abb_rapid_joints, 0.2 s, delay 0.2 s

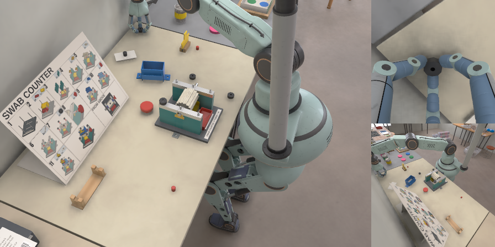R joints 23 65 34 4 72 -144, 616 -279 17, 0 0 -100, -49 87 0, 21, tips 0 -19 146, 16 9 146, -17 9 146. Torso joints 208. Base. Camera -91 933 1013, 23 -60 -77, -92 -38 2
MoveAbsJ [23.4,64.5,33.9,4.1,72.3,-143.6], vmax, fine, tool0;
g_MoveTo 21.1;
Set_thumb [0.0,-18.5,146.2];
Set_index [15.9,8.9,146.3];
Set_middle [-16.5,9.1,146.4];
Set_torso [207.6];
Set_base [0.0,0.0,0.0];

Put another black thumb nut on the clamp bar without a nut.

MoveAbsJ [22.9,54.6,49.2,4.1,66.8,-146.9], vmax, fine, tool0;
g_MoveTo 5.4;
Set_thumb [0.0,-3.7,138.4];
Set_index [-3.5,-2.1,134.9];
Set_middle [2.2,-1.6,134.7];
Set_base [0.0,0.1,0.0];
